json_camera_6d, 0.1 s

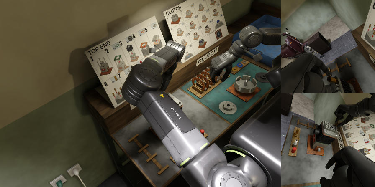R 353 -60 974, 10 69 72, -98 19 -4, 13, tips 16 27 124, 16 66 126, 6 44 74, -10 40 66, -21 39 59. L 68 20 949, 10 69 72, 69 -57 44, 10, tips 15 -29 124, 15 -65 125, 6 -43 74, -10 -40 66, -22 -39 59. Base. Camera 1787, -10 -69 -72
{"right": {"position": [0.353, -0.060, 0.974], "rotation": [0.161, 0.703, -0.692, -0.982, 0.186, -0.040], "gripper": 0.013, "thumb": [0.016, 0.027, 0.124], "index": [0.016, 0.066, 0.126], "middle": [0.006, 0.044, 0.074], "ring": [-0.010, 0.040, 0.066], "little": [-0.021, 0.039, 0.059]}, "left": {"position": [0.068, 0.020, 0.949], "rotation": [-0.712, -0.455, 0.535, 0.695, -0.566, 0.444], "gripper": 0.010, "thumb": [0.015, -0.029, 0.124], "index": [0.015, -0.065, 0.125], "middle": [0.006, -0.043, 0.074], "ring": [-0.010, -0.040, 0.066], "little": [-0.022, -0.039, 0.059]}, "base": [0.000, 0.000, 0.000]}

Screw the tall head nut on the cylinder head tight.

{"right": {"position": [0.353, -0.060, 0.974], "rotation": [0.161, 0.704, -0.692, -0.982, 0.185, -0.040], "gripper": 0.013, "thumb": [0.015, 0.027, 0.124], "index": [0.015, 0.066, 0.126], "middle": [0.006, 0.044, 0.075], "ring": [-0.010, 0.040, 0.066], "little": [-0.021, 0.039, 0.059]}, "left": {"position": [0.068, 0.020, 0.949], "rotation": [-0.710, -0.456, 0.536, 0.696, -0.565, 0.442], "gripper": 0.005, "thumb": [0.015, -0.034, 0.124], "index": [0.015, -0.060, 0.125], "middle": [0.006, -0.043, 0.074], "ring": [-0.010, -0.040, 0.066], "little": [-0.021, -0.039, 0.059]}, "base": [0.000, 0.000, 0.000]}
